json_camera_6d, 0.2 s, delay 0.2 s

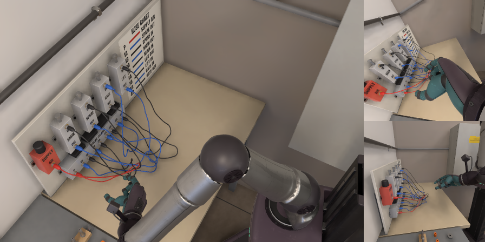R -194 199 1107, -67 -14 73, 63 -62 46, 42, tips 15 8 124, 15 86 125, 6 44 74, -10 41 66, -21 39 60. Base. Camera 1280, 0 -59 -80
{"arm": {"position": [-0.194, 0.199, 1.107], "rotation": [-0.389, -0.767, -0.510, 0.632, -0.625, 0.458], "gripper": 0.042, "thumb": [0.015, 0.008, 0.124], "index": [0.015, 0.086, 0.125], "middle": [0.006, 0.044, 0.074], "ring": [-0.010, 0.041, 0.066], "little": [-0.021, 0.039, 0.060]}, "base": [0.000, 0.000, 0.000]}

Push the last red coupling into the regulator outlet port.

{"arm": {"position": [-0.186, 0.201, 1.105], "rotation": [-0.389, -0.768, -0.508, 0.636, -0.623, 0.455], "gripper": 0.042, "thumb": [0.015, 0.007, 0.124], "index": [0.015, 0.086, 0.126], "middle": [0.006, 0.044, 0.074], "ring": [-0.010, 0.041, 0.065], "little": [-0.022, 0.039, 0.059]}, "base": [0.000, 0.000, 0.000]}
